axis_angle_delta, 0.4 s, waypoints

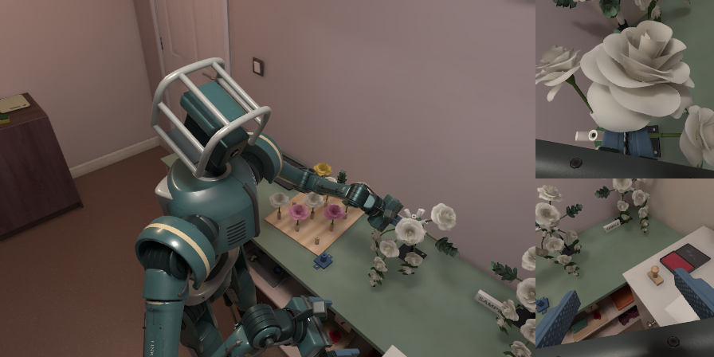R 439 -176 412, 63 59 -51, 68 -73 0, 110. L 553 319 312, 84 21 -51, -37 -46 -81, 4. Base. Camera 451 -627 1147, -31 73 -61, 92 40 2

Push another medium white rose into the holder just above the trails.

left position: 1.9 -0.3 -0.7; gripper: 0.0
base: 0.0 0.0 0.0
